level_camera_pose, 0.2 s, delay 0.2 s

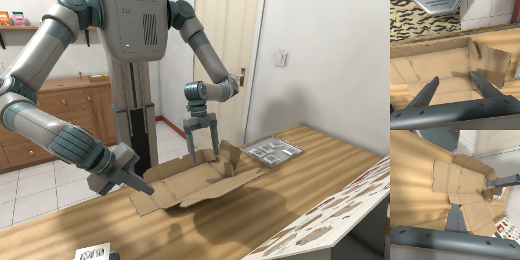R -128 446 489, 51 79 34, 66 -61 44, 0. L 51 474 717, 17 95 -26, 83 0 55, 100. Base. Camera 567, 1 45 89, 100 -2 0
R468612372551579534566439544000 L513619429517595474583500555100 B500500500

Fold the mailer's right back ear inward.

L511626428517595473584501555100
